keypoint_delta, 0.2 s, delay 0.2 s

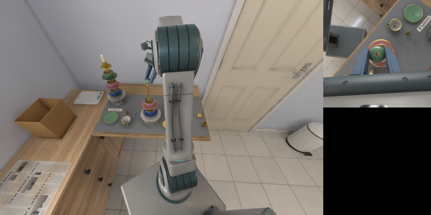R -67 363 534, -37 87 -33, -67 0 74, 30. Base. Head -31 48. Camera 1553, 0 74 67, 100 0 0

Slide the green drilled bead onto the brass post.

R490507503493499506504499494 B500500500 E501500
